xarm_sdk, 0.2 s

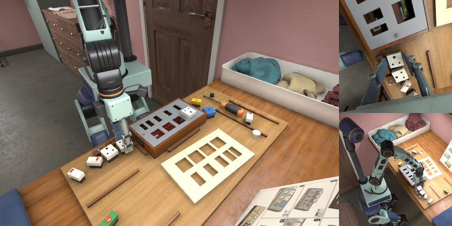R 368 -107 840, 0 0 -100, 100 4 0, 52. Base. Camera 802 -225 1278, -65 45 -61, 58 82 -1
arm.set_servo_cartesian([368.2, -107.0, 839.6, -179.9, -0.1, 92.2])
arm.set_gripper_position(320)
base.move(0.0, 0.0, 0.0)

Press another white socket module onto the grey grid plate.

arm.set_servo_cartesian([368.2, -106.9, 839.8, -179.9, -0.1, 92.2])
arm.set_gripper_position(75)
base.move(-0.1, -0.2, 0.0)
